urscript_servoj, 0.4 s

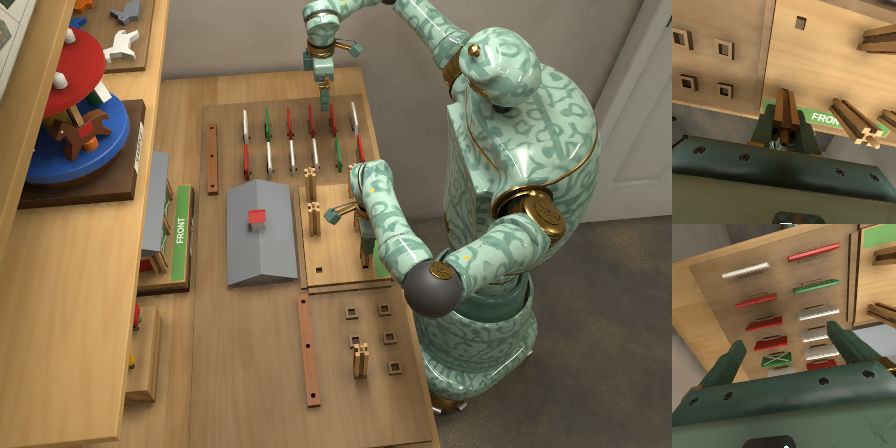R joints 130 62 -101 113 -114 121 -171, 444 -304 197, 0 0 -100, 0 100 0, 110. L joints 125 38 -105 127 133 -95 113, 387 132 122, 0 1 -100, -1 -100 -1, 25. Torso joints 260. Base. Camera 540 874 1193, -7 -60 -80, -99 11 0
servoj([2.2697, 1.0900, -1.7705, 1.9682, -1.9876, 2.1157, -2.9911]) # right
rq_move(0) # right
servoj([2.1737, 0.6624, -1.8332, 2.2106, 2.3291, -1.6595, 1.9760]) # left
rq_move(196) # left
set_torso([0.260])
set_base([0.000, 0.000, 0.0000])

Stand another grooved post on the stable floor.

servoj([2.1516, 0.6647, -1.8423, 2.2165, 2.2953, -1.6470, 1.9766]) # left
rq_move(219) # left
